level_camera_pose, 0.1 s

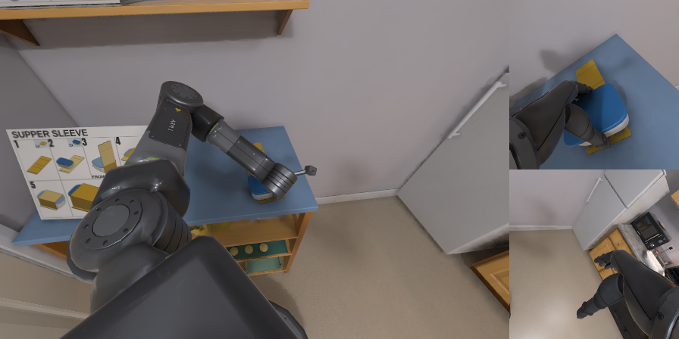R 500 234 -119, 0 100 0, 73 0 68, 96, tips 15 -12 123, 21 106 124, 4 106 125, -13 107 122, -28 104 102. L 47 517 432, 3 98 18, 27 17 -95, 96, tips 14 11 123, 21 -108 123, 4 -103 126, -13 -105 122, -28 -97 106. Base. Head 47 45. Camera 1413, -1 72 70, 100 2 0
R625559220500600500573500568096t500500500i500500500m500500500r500500500l500500500 L512629358503598518527517405096t500500500i500500500m500500500r500500500l500500500 B500500500 E500500

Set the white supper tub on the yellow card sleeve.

L512623358503598517527516405096t500500499i500498499m500498499r500499499l500499500 E499500
